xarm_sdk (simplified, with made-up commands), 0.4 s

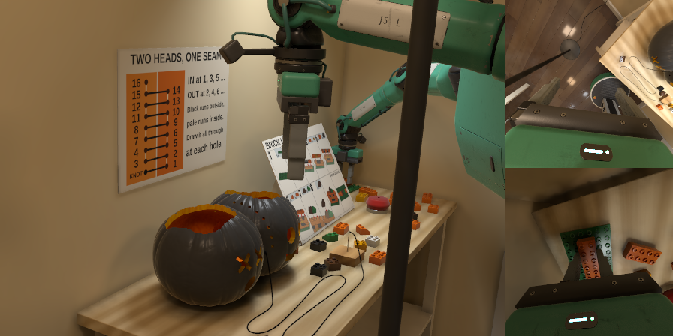R 252 -929 793, 0 0 -100, -82 57 0, 30. L 566 417 1164, 0 0 -100, 0 -100 0, 110. Base. Camera 636 1219 1345, -2 -97 -24, -100 1 5
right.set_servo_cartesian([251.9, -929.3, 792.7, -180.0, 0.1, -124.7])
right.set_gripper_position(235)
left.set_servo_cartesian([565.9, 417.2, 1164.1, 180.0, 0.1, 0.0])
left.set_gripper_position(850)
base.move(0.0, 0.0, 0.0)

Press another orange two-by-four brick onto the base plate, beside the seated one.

right.set_servo_cartesian([251.2, -927.1, 776.1, -180.1, 0.2, -124.7])
right.set_gripper_position(2)
left.set_servo_cartesian([566.1, 419.4, 1163.3, 179.9, 0.1, 0.0])
base.move(0.0, 0.1, 0.0)
